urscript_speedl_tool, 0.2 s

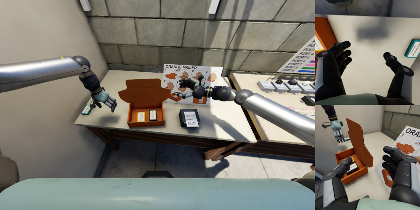R 132 443 467, -87 25 43, 44 -2 90, 75, tips 0 -47 145, 23 45 147, 0 45 147, -23 46 147. L -343 567 423, 1 100 -1, -99 1 15, 81, tips 0 50 145, 23 -48 147, 0 -49 147, -23 -49 147. Base. Head 0 52. Camera 1493, 0 79 61, 100 0 0

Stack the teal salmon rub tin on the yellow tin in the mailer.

speedl(in_tool([0.013, -0.023, -0.013, -0.01, 0.01, -0.02]), a=5) # right
rq_move(102) # right
set_thumb([0.000, 0.000, 0.000]) # right
set_index([0.000, 0.000, 0.000]) # right
set_middle([0.000, 0.000, 0.000]) # right
set_ring([0.000, 0.000, 0.000]) # right
speedl(in_tool([0.022, -0.002, -0.013, -0.01, -0.02, 0.00]), a=5) # left
rq_move(90) # left
set_thumb([0.000, 0.000, 0.000]) # left
set_index([0.000, 0.000, 0.000]) # left
set_middle([0.000, 0.000, 0.000]) # left
set_ring([0.000, 0.000, 0.000]) # left
set_base([-0.003, 0.000, 0.00])
set_head([0.00, 0.00])
